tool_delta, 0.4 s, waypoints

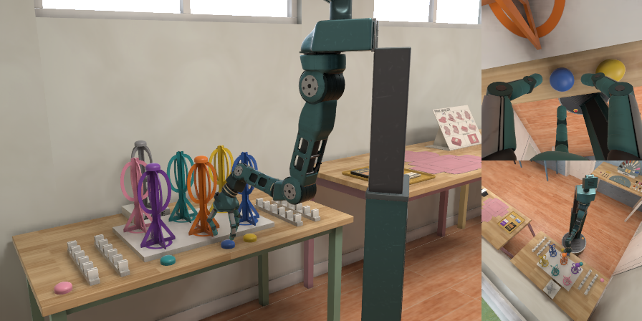R -67 640 1592, 0 100 0, 99 0 -12, 72, tips 0 -44 152, 38 22 152, -38 22 153. Base. Camera 1416, -1 22 98, 100 2 0

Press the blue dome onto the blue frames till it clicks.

R498502541500500500462t500517500i486492500m515492500 B500500500
